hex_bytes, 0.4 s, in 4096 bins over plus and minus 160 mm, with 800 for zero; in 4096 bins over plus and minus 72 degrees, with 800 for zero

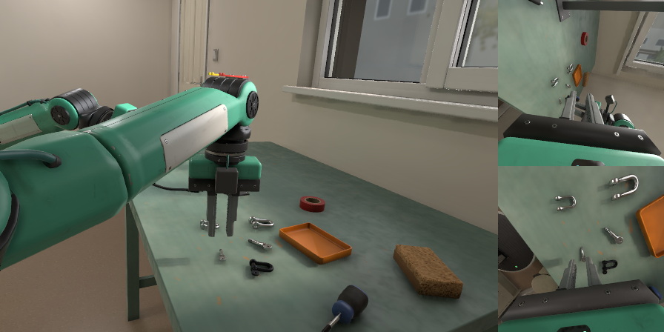R -27 246 497, 0 100 0, 98 0 18, 19. L -158 164 649, 93 35 -10, 35 -94 -5, 20. Camera 301, 2 26 96, 100 -8 0

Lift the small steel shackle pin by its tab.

81680C821800800800D297FB806800800800800D22
